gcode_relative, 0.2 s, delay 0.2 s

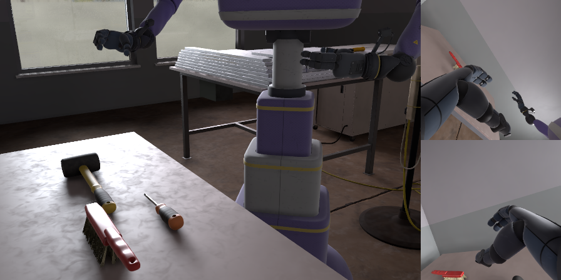R 330 -465 1053, 85 38 -37, 51 -78 36, 58, tips 17 4 106, 26 78 107, 7 78 107. L 339 93 1039, -41 -90 14, -90 42 9, 83, tips 17 11 104, 26 -92 107, 7 -92 107. Camera 1377 99 1142, -92 -25 -31, -26 97 -2

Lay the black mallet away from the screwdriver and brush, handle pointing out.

T1 G91 G1 X21.0 Y8.1 Z4.3 A-4.7 B7.3 C-1.1 S61.9
